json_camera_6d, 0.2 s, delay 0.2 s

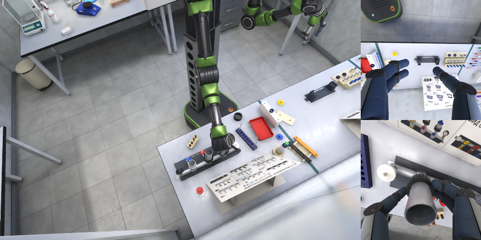R 257 171 1139, 8 49 87, -64 70 -33, 48, tips 0 -36 145, 12 29 146, -12 30 146. L 759 -484 1128, 27 56 79, 91 -42 -1, 48, tips 0 33 145, 12 -32 147, -12 -32 146. Base. Camera 1218, -10 -48 -87
{"right": {"position": [0.257, 0.171, 1.139], "rotation": [0.764, 0.529, -0.369, -0.640, 0.695, -0.328], "gripper": 0.048, "thumb": [0.000, -0.036, 0.145], "index": [0.012, 0.029, 0.146], "middle": [-0.012, 0.030, 0.146]}, "left": {"position": [0.759, -0.484, 1.128], "rotation": [-0.325, -0.716, 0.618, 0.906, -0.423, -0.015], "gripper": 0.048, "thumb": [0.000, 0.033, 0.145], "index": [0.012, -0.032, 0.147], "middle": [-0.012, -0.032, 0.146]}, "base": [0.000, 0.000, 0.000]}

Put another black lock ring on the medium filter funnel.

{"right": {"position": [0.256, 0.171, 1.140], "rotation": [-0.191, 0.872, -0.451, -0.978, -0.130, 0.164], "gripper": 0.033, "thumb": [0.000, -0.020, 0.142], "index": [0.012, 0.022, 0.144], "middle": [-0.012, 0.020, 0.145]}, "left": {"position": [0.759, -0.483, 1.128], "rotation": [-0.325, -0.716, 0.618, 0.906, -0.424, -0.016], "gripper": 0.048, "thumb": [0.000, 0.034, 0.145], "index": [0.012, -0.032, 0.147], "middle": [-0.012, -0.033, 0.146]}, "base": [0.000, 0.000, 0.000]}
